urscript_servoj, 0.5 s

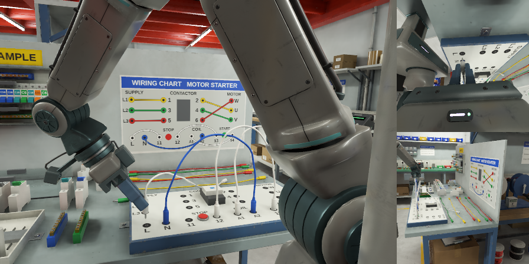R joints -70 22 -29 116 -13 72 145, 347 183 80, -9 -58 -81, 99 -15 0, 10. Torso joints 473. Base. Camera -118 289 292, 88 -45 -14, -45 -89 2
servoj([-1.2189, 0.3914, -0.5085, 2.0226, -0.2225, 1.2632, 2.5349])
rq_move(232)
set_torso([0.473])
set_base([0.000, 0.000, 0.0000])

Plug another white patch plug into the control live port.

servoj([-1.2139, 0.4050, -0.5060, 2.0264, -0.2154, 1.2451, 2.5347])
rq_move(255)
set_base([0.000, 0.000, -0.0005])
